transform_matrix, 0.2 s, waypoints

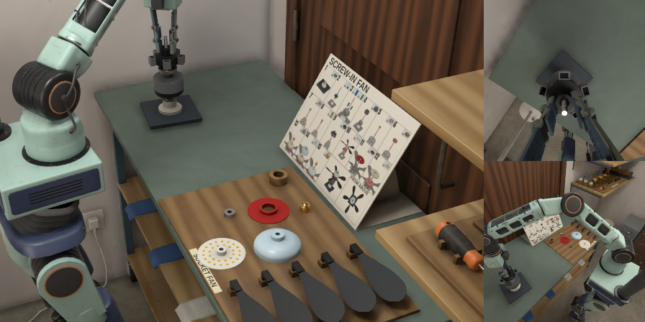R 487 413 230, 0 0 -100, 71 -70 0, 29. Base. Camera -299 -1432 1122, 41 73 -54, 87 -49 -1
matrix: 0.703 0.711 -0.002 0.487 0.711 -0.703 -0.005 0.413 -0.005 0.002 -1.000 0.230; gripper: 0.029
base: 0.000 0.000 0.000

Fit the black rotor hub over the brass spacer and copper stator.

matrix: 0.703 0.711 -0.002 0.487 0.711 -0.703 -0.005 0.413 -0.005 0.002 -1.000 0.225; gripper: 0.000
